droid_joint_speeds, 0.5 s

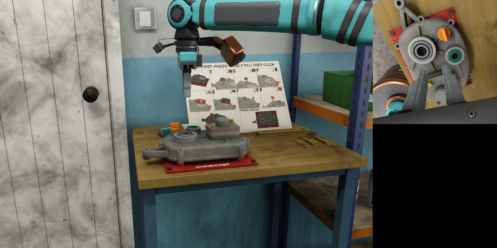R joints -21 14 73 0 93 141, 747 260 207, 0 1 -100, 86 -51 0, 24. Camera -39 819 360, 79 -56 -25, -58 -81 -2

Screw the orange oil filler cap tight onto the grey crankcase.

done
